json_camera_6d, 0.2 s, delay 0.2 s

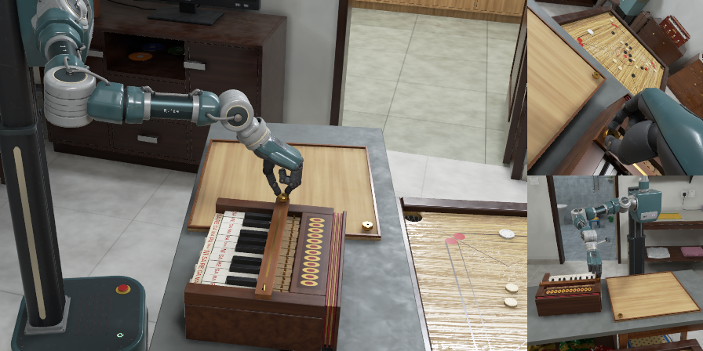R 41 31 1594, -2 88 48, 100 -2 8, 0, tips 14 37 123, 18 59 124, 6 45 70, -10 42 62, -21 41 56. Base. Camera 960, 2 -87 -49
{"arm": {"position": [0.041, 0.031, 1.594], "rotation": [-0.082, -0.482, 0.872, 0.996, -0.021, 0.082], "gripper": 0.000, "thumb": [0.014, 0.037, 0.123], "index": [0.018, 0.059, 0.124], "middle": [0.006, 0.045, 0.070], "ring": [-0.010, 0.042, 0.062], "little": [-0.021, 0.041, 0.056]}, "base": [0.000, 0.000, 0.000]}

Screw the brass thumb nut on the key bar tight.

{"arm": {"position": [0.041, 0.034, 1.594], "rotation": [-0.081, -0.482, 0.873, 0.996, -0.021, 0.081], "gripper": 0.013, "thumb": [0.016, 0.028, 0.124], "index": [0.015, 0.069, 0.125], "middle": [0.006, 0.045, 0.069], "ring": [-0.010, 0.042, 0.062], "little": [-0.022, 0.041, 0.056]}, "base": [0.000, 0.000, 0.000]}
